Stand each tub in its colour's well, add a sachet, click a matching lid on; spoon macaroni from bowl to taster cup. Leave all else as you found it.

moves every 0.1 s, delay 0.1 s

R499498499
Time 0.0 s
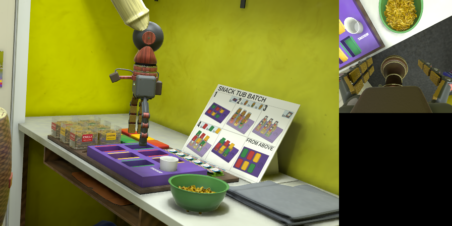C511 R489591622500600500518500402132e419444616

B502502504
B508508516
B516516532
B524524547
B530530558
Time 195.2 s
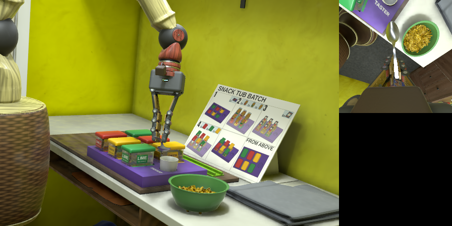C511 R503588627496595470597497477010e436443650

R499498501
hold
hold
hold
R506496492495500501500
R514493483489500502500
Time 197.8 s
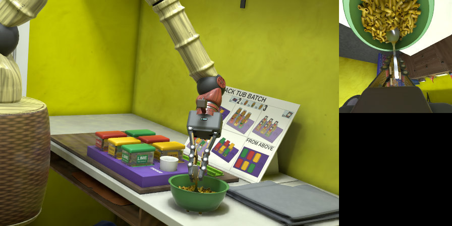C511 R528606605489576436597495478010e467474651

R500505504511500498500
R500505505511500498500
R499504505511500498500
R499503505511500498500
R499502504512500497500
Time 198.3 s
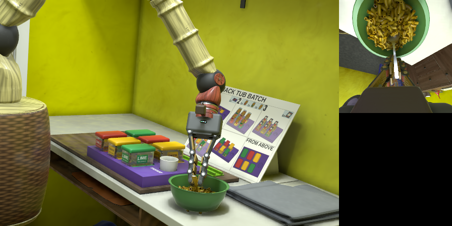C511 R529611607492587452597497477010e465471646

R499501502513500497500
R498499499514500497500
R498497496515500498500
R498497494517500497500
R497497492519500497500
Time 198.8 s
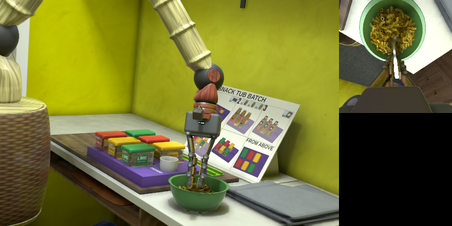C511 R529612607496596473597498477010e462467638

R496495490520500496500
R497494489519500496500
R497493490518500497500
R497494492516500498500
R498495495510500498500
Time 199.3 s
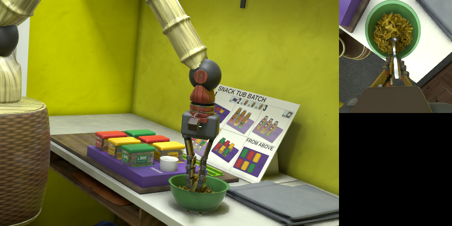C511 R528610603502600505597499476010e458465624

hold
hold
hold
hold
hold
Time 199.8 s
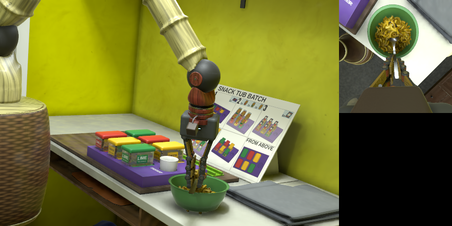C511 R528610601503599513597500476010e457466620

hold
R498498500
hold
hold
hold
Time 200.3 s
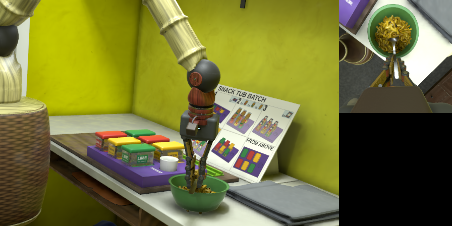C511 R528610601503599513597500476010e457466620

hold
hold
hold
hold
hold
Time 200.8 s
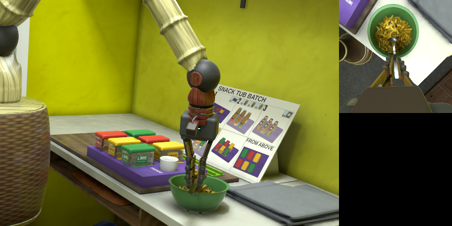C511 R528610601503599513597500476010e457466620

hold
hold
hold
hold
hold
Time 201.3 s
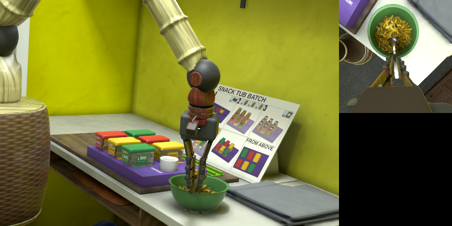C511 R528610601503599513597500476010e457466620

hold
hold
hold
hold
hold
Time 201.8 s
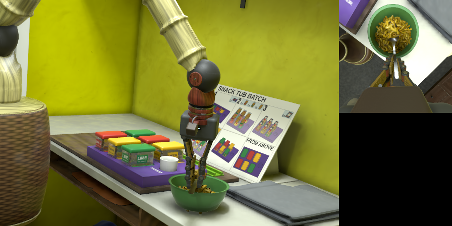C511 R528610601503599513597500476010e457466620

hold
R493497511
R487496522
R483494531
R482493532
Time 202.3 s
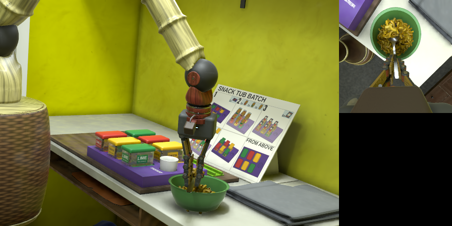C511 R526609605503599513597500476010e456464623

R482495533500500501500
R482496532
R483495532500500500500
R482495532500500500500
R481495533
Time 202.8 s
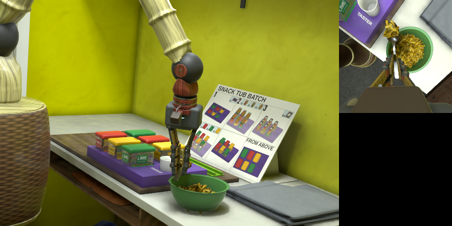C511 R517608622503599512597500476010e451457632

R481495533500500500500
R482495533499500500500
R483494532498500501500
R487490526494500502500
R491486519489500503500
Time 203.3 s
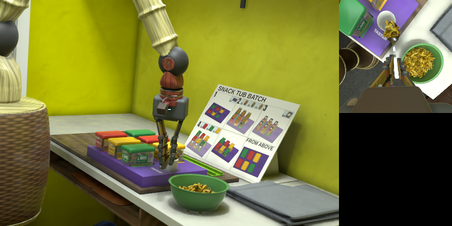C511 R509606638503599510597499476010e446451641

R496483512484499503500
R498483509481500503500
R500484507480500503500
R501484508480500504500
R501485508479500504500
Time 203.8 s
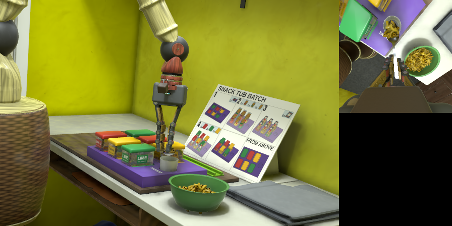C511 R507599645498599483597498476010e443448655

R502485509479500503500
R501487511479500503500
R501488512479500503500
R501490512479500504500
R501491513480500504500
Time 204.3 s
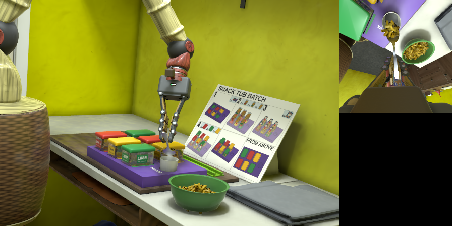C511 R508592650492586449597495478010e447453669

R501492514480500504500
R501493515480500503500
R501494516479500504500
R501495516479500504500
R501497516479500504500
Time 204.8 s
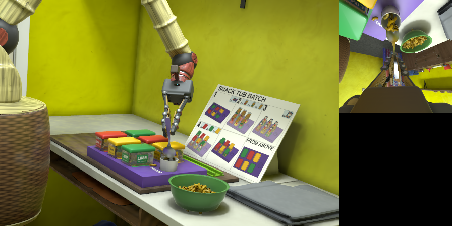C511 R509589658488563423598494479010e455465685

R502497517479500503500
R502498517479500504500
R502499518480500504500
R501501516481500504500
R501501514483500503500
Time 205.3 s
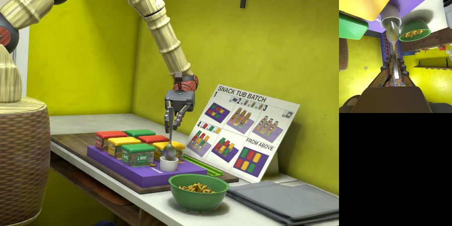C511 R511588667484531406598493481010e462485700

R500501508489500502500
R499500502495500501500
hold
hold
hold
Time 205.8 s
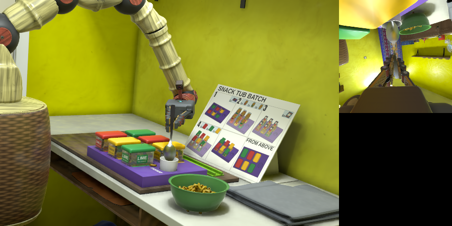C511 R511588671484514402598493483010e465496705

hold
hold
hold
hold
R500499498
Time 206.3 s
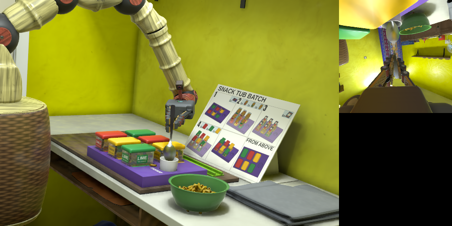C511 R511588671484514402598493483010e465496705

hold
hold
R499498499
hold
hold
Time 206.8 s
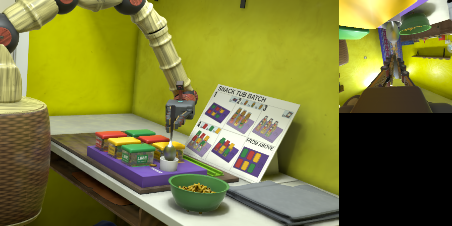C511 R511589671484514402598493483010e465496705

hold
hold
hold
hold
hold
